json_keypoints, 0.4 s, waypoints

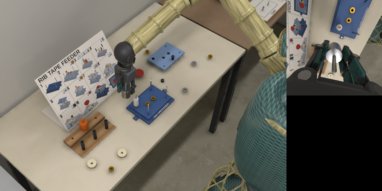R 705 76 204, 1 0 -100, -97 23 -1, 38. Base. Camera 154 985 1486, 28 -56 -78, -89 -46 0
{"arm": {"points": [704.2, 75.3, 323.5, 733.5, 69.1, 203.8, 677.2, 82.3, 203.3]}, "base": [0.0, 0.0, 0.000]}

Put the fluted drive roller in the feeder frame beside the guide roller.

{"arm": {"points": [654.7, -1.2, 276.4, 676.0, -6.3, 156.4, 633.7, 3.7, 156.3]}}
